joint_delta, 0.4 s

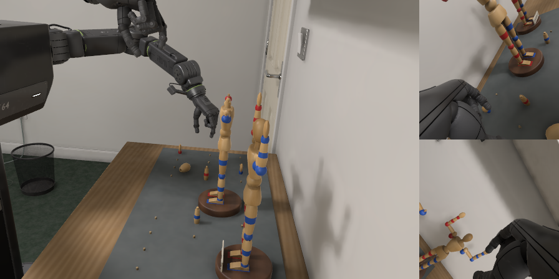R joints 145 45 -116 112 77 -65 53, 539 -168 456, 38 -18 -91, 91 25 33, 18, tips 13 18 105, 13 61 105, 5 36 62, -9 34 55, -18 33 50. L joints 97 66 -109 103 79 -41 19, 548 277 139, -1 -2 -100, -91 41 0, 29, tips 13 -11 104, 13 -68 105, 5 -37 63, -8 -34 55, -18 -33 50. Torso joints 671. Base. Camera 769 -742 538, -18 91 -38, 97 22 6

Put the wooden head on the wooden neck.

R500500500500500500500501t500500500i500500500m500500500l501500499 L388515543438791577302503t500502500i500498500m500500500r500500500l500500500 B500500500
